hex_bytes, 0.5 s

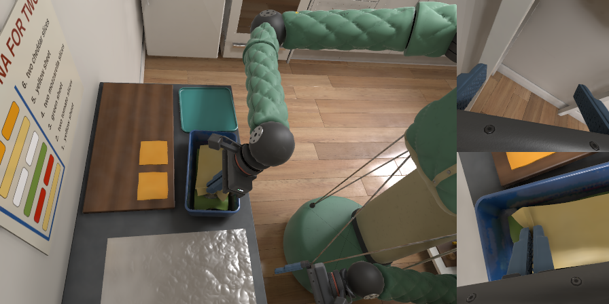R 53 625 306, -47 88 -5, -2 5 100, 4. L 277 824 99, -89 44 -12, -29 -34 90, 110. Camera 1559, 12 83 55, 99 -15 0

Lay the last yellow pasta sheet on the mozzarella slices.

7C47A28758077F7805C01800801800800800800000
